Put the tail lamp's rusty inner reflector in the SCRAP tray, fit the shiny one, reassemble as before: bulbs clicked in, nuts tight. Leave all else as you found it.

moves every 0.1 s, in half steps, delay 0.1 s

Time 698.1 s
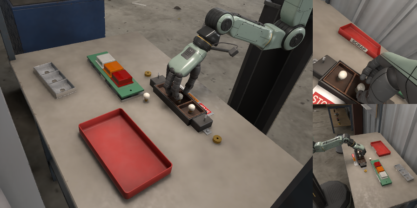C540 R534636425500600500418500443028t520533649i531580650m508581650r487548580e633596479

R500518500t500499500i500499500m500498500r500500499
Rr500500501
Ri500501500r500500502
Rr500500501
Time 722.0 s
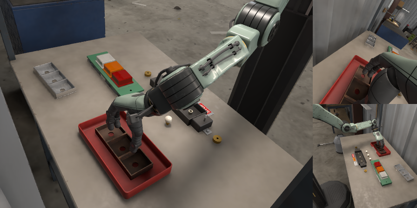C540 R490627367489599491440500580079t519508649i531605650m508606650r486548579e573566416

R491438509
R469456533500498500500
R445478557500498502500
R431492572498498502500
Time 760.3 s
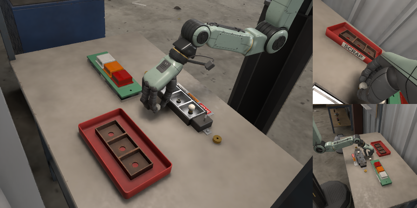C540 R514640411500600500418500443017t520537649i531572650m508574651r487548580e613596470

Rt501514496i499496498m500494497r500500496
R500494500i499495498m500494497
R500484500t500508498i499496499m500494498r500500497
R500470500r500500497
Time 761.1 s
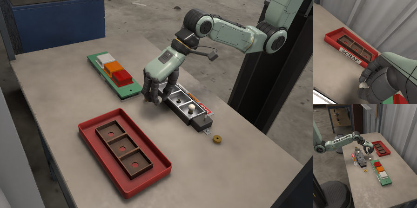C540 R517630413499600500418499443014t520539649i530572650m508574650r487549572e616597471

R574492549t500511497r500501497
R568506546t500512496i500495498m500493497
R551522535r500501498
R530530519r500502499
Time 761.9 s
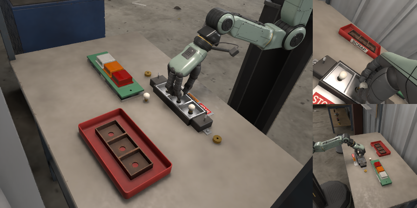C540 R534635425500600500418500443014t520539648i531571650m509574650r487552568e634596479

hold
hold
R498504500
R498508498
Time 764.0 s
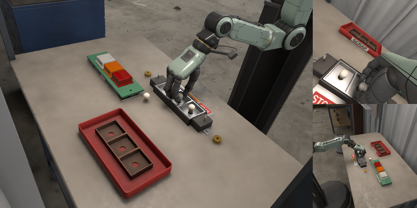C540 R534637424500600500418500443028t519532649i531579649m509580650r487550573e634596479

R500484500r500499506
R490476495r500499505
R477472486
R472480481
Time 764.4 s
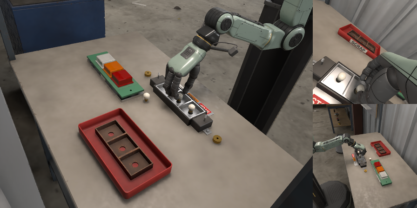C540 R532632423500600500418500443028t519532649i531579649m509580650r487549580e630596477

R477500486
R489516493
R498522498
R502528500t501502500m500499500
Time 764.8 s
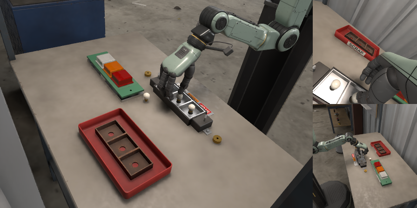C540 R528632421500600500418500443029t519531649i531579649m509580650r487549580e626596476

R500536500
R498538500t501502501
R500538500
Rt501504501
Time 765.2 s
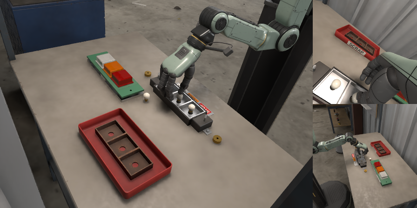C540 R528633421501600500418501443029t519531649i531579649m509579650r487549580e626596476

hold
Rt502504500
R500532500t502504500
R500522500
R506510503t502504500
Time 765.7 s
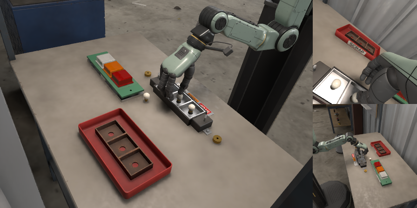C540 R529633421502600501418502443028t519532649i531579649m509579650r487549580e625597475

R517498512
R527502517
R527516517t500500499
R519528512t499498500
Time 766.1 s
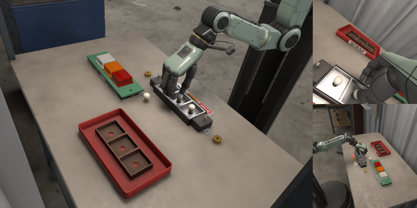C540 R531633423501600500418501443024t521536649i531579649m509579650r487549580e630596477

R508528505t499497500
R500520502
R498510500
R500502500
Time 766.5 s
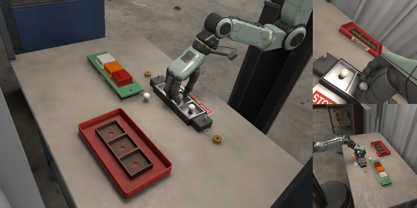C540 R534638425500600500418500443027t520533649i531579649m509579650r487549580e634596479

hold
hold
Rt500504500i500498501m500496500
Rt500507500i500495501m500494500
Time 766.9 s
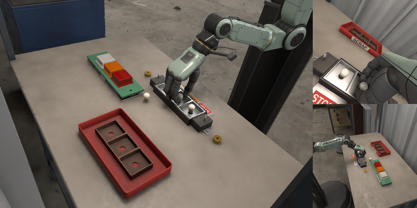C540 R534638425500600500418500443027t520533649i531579649m509579650r487549580e634596479

Rt500505500i500492500m500494500
Rt499500500m500494500
Rt500502499i500499499m500499499
Rt501509498i499498499m499496498r500500498
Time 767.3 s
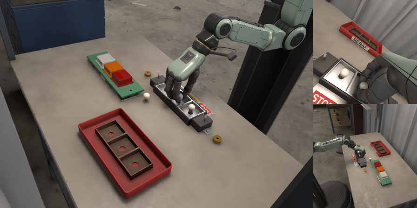C540 R534638425500600500418500443017t520537649i531572650m509573651r487549580e634596479

Rt501517495i499495498m499494496r500500496
Rt502520494i499492497m499491496
Rr500500497
R498496498i499492498r500500497
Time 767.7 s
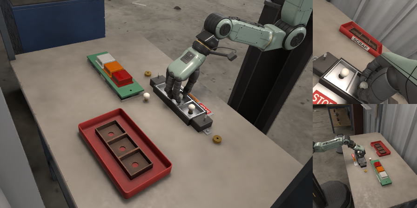C540 R534638425500600500418500443013t520539648i530572649m508572649r487549576e634596479

Rt501515495i499494498m500493497r500500497
Rt501513496i499495499m500494498r500500497
Rt501516495i499494498r500501497
Rt501518495i499493498m500493497r500501497
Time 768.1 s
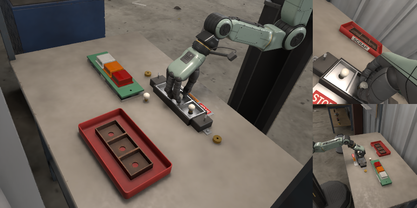C540 R534638425500600500418500443014t520539648i531571649m508572650r487549572e634596479

Rt501519494m500492496r500501497
Rt501509498i499496499m500496499r500500499
Rt500499500i500501500m499500500r500499502
Rm500501500
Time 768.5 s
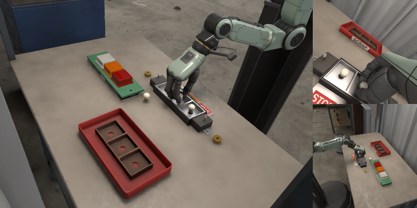C540 R534638425500600500418500443015t520538649i531571650m508572650r487550570e634596479

Ri500501500
R500498500t500500499i500501500m500501500
Ri500502500m500502500
Rt500496500i500506500m500506500
Rt500495500i500506500m500506500r500500504
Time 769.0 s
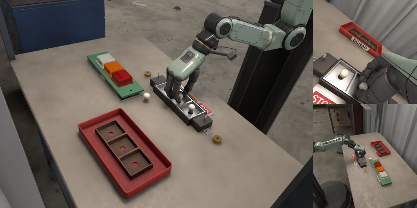C540 R534638424500600500418500443021t520535648i531574649m508575650r487549572e634596479

Rr500499506
Rt500499500i500502500r500499506
R500494500t500501500r500500504
R500480500
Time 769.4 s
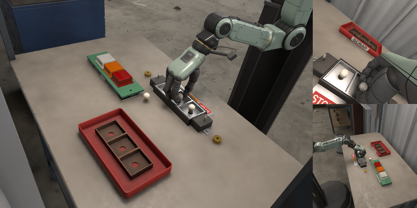C540 R534638424500600500418500443029t519531648i531579649m508580650r487548578e634596479

R486468501
R460462500
R430470502
R407486502
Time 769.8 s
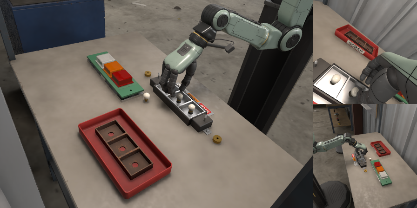C540 R528631424499600500418499443028t520532648i531579649m508580650r487549579e629596477

R401500501
R407508502
R432516502
R466524501
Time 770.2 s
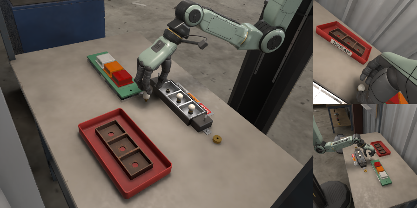C540 R506632425501600500418501443028t519532648i531579649m508580650r487549579e608596469

R490522499
hold
hold
hold
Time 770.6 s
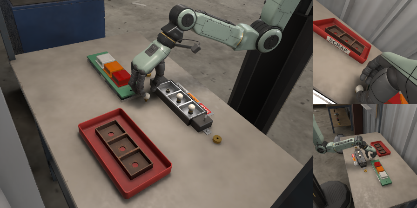C540 R505635425500600500418500443028t519532648i531579649m508580650r487549579e607596469

hold
R500512502t500498500i500503500m500502500
R502522502
R502526502
R500524500
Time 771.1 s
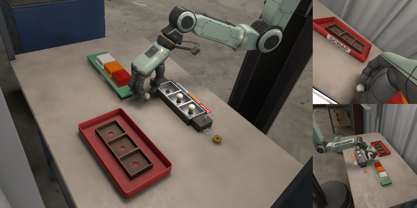C540 R505637425500600500418500443031t519531648i531581649m508581650r487549579e608596470

R500514500
R500504500
hold
hold
Rt500503500i500498500m500496500
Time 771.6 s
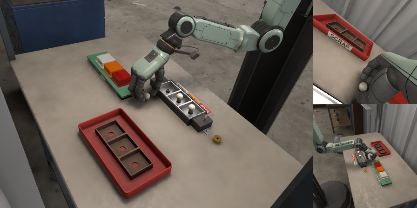C540 R505640425500600500418500443032t519530648i531582650m508582650r487549579e609596470

Rt500507500i500494500m500493500
Rt500510500i500491500m500490500
Rt500509500i500490500m500495500
Rt500503500i500496500m500495500
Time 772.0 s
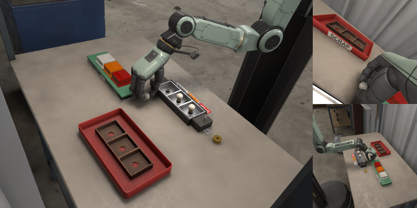C540 R505640425500600500418500443016t520538649i531573650m508574651r487549579e609596470

Rt500500499m500498499
Rt500505498i499500499m500496498
Rt501511497i499497499m500495497r500500497
Rt501514496i499495498m500494497
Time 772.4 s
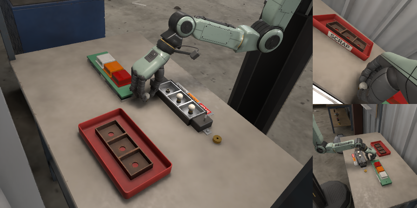C540 R505640425500600500418500443015t520538648i531573649m508573650r487549579e609596470

Rr500500496
R500494500t501511497m499493498r500500497
R500484500r500500497
R500470500t500511497r500500497
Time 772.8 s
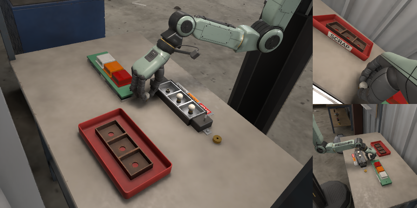C540 R505639425500600500418500443014t520539648i531572649m508573650r487549574e609596470

R500454500r500501497
R515452509
R542464528r500501497
R564482542
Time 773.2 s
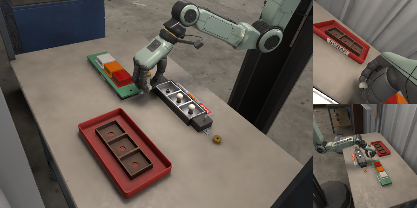C540 R509630428500600500418500443014t520539648i531572649m507573650r487550571e611596471

R574492549i499496499m500493497r500501497
R568506544
R551522533
R530530521
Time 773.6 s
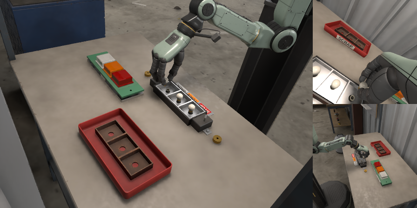C540 R522630436499600500418499443014t520539648i531572649m508573650r487551568e623597474

R511526507
R502518502
R500510500
hold
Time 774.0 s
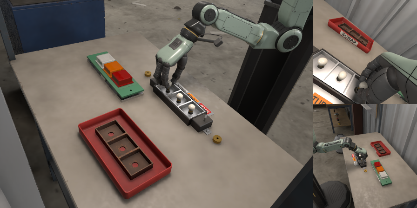C540 R524635438500600500418500443014t520539648i531572649m508573650r487551568e629596475

hold
hold
R500502500
R500506500
R502510500
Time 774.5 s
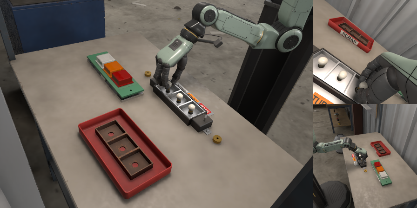C540 R524635438500600500418500443014t520539648i531572649m508573650r487551568e629596475

R502508500
R500504500
hold
Rt499511497r500501500
hold
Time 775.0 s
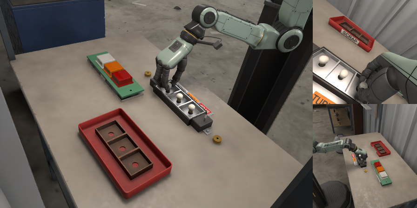C540 R524637438500600500418500443014t520539648i531572649m508573650r487551568e629596475

Rt499508498i500497499m500495498
Rt500503499i500499500m500498499
Rt501500500i500501500m500501500r500499500
Rt501499500
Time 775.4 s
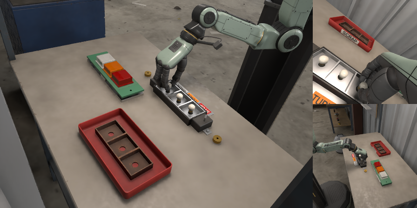C540 R524637438500600500418500443015t519539648i531572649m508573650r487552568e629596475

Ri500501500m500501500
Rt500499500i500501500
Rt500497500i500504500m500503500
Rt500496500i500504500m500504500
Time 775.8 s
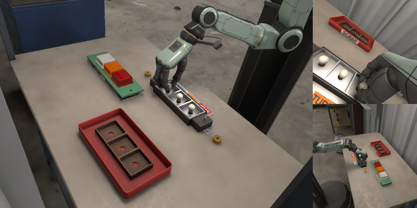C540 R524637438500600500418500443018t520537648i531574649m508575650r487551568e629596475

Rm500504500r500499502
Ri500502500r500499506
Rt500499500r500498507
R500490500i500501500r500499507
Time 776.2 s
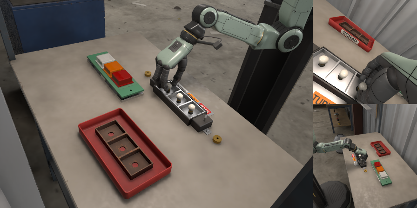C540 R524637438500600500418500443026t520533648i531578649m508579650r487549572e629596475

R498480498r500499506
R485472489
R472472481
R471490483i500501500r500500501
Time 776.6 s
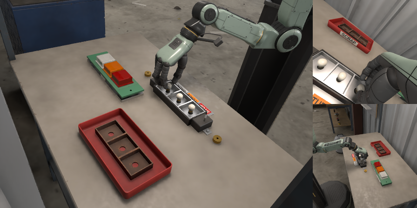C540 R522632437500600500418500443027t520533648i531579649m508579650r487548579e625597474

R483510488
R494520495
R500522500
R502532500
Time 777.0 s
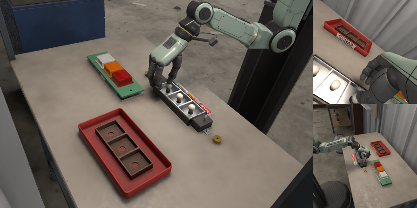C540 R519632434500600500418500443028t520532648i531579649m508579650r487548579e622597474

R500538500t500500501
Rt499499501
hold
R500536500t499499501
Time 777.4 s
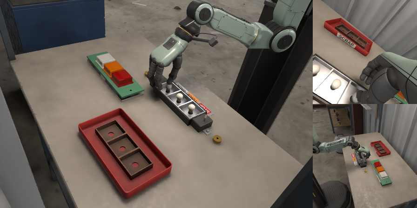C540 R519633434501600500417501444027t520533648i531579649m508579650r487548579e621597473

hold
Rt498499502
R500526500
R502516502
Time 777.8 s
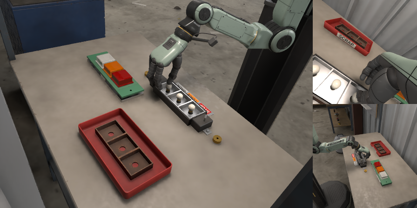C540 R519633434501600501417501444027t520534648i531579649m508579650r487548579e621597473

R511504509
R523498516
R526508518
R525522514t500500499
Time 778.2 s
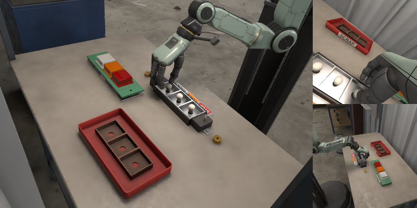C540 R522633437500600500418500443028t519533650i531579649m508579650r487548579e626597474

R515530507t501500499
R504526502
R498514500
hold
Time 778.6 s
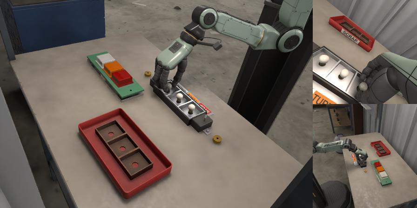C540 R524638438500600500418500443027t519533649i531579649m508579650r487548579e630596475

hold
hold
Rt500504500i500498501m501495500
Rt500507500i500495501m501494500
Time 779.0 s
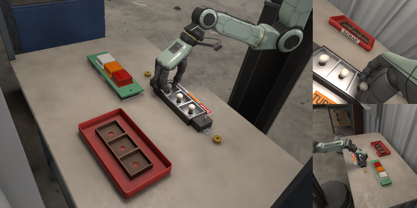C540 R524638438500600500418500443026t520533649i531579650m508578650r487548579e630596475

Rt500507500i500492500m500494499
Rt500500499m500493500
Rt500501500m500498500
Rt500508498i499498499m500496498r500500499
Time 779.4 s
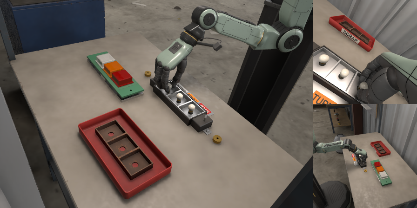C540 R524638438500600500418500443017t520536649i531572650m509572651r487548579e630596475

Rt501515496i499495498m499494496r500500496
Rt501513496i499496498m499495497
Rt501514496i499496499m499494497r500500496
R498498500r500500497
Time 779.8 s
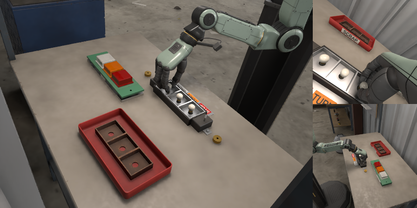C540 R525638438500600500418500443014t520539648i530571649m508572650r487548575e630596475

R498496500r500500497
Ri499495498r500501497
Rt501516495i499494498m500493497r500501497
Rt501517495i499493498m500492497r500501497
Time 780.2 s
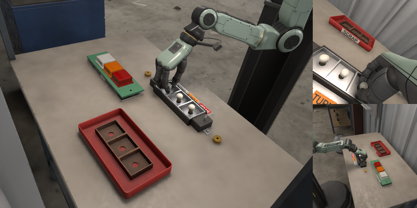C540 R525638438500600500418500443014t519539648i530571649m508572650r487549571e630596475

Rt502519494r500501497
Rt501509498i499497499m500496499r500500499
R498496500t500499500i500501500m499500500r500499502
R498494500m500501500
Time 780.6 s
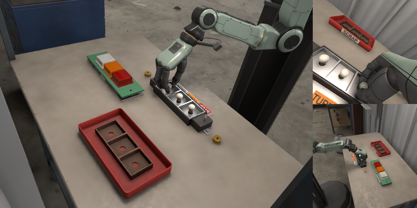C540 R524638438500600500418500443014t520538649i530571650m508572650r487550569e630596475

Ri500501500
R502492500t500500499i500501500m500502500
R502482500i500502500
R496468502t500496500i500505500m500505500
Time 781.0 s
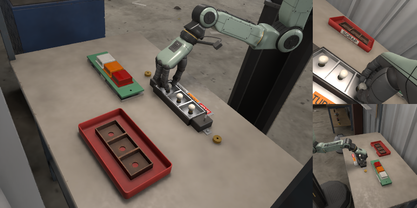C540 R524635438500600500418500443018t520536648i530573650m507574650r487549571e629596475

R486452505t500492500i500509500m500509500r500500504
R463456513t500490500i500511500m501511500r500500506
R432476524t500489500i500512500m501512500r500500506
R413494532t500489500i500512500m501511500r500500504
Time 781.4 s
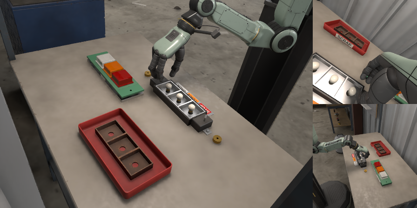C540 R519628440499600500418499443037t520527648i530583650m508584650r487549576e624597474

R407500534t500489500i500512500m500511500r500500503
R407500534t500489500i500511500m500511500
R409498534t500489500i500511500m500511500
R408498536t500489500i500511500m500511500
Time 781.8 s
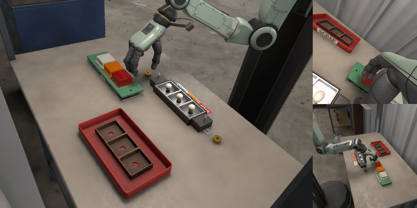C540 R496627448501600500418500443069t519512648i531600650m508600650r487549580e600595472

R407500534t500489500i500511500m500511500
R411500532t500489500i500511500m500511500
R419502529t500489500i500510500m500511500
R440506521t500491500i500508500m500508500
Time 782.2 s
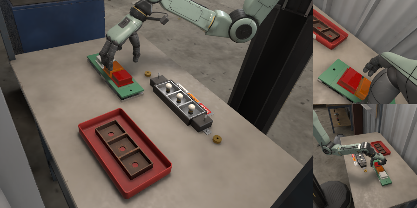C540 R476628455501600500418501443098t519498649i531615650m508615650r487549580e581589474

R465510513t500495500
R488512505
hold
R500502500
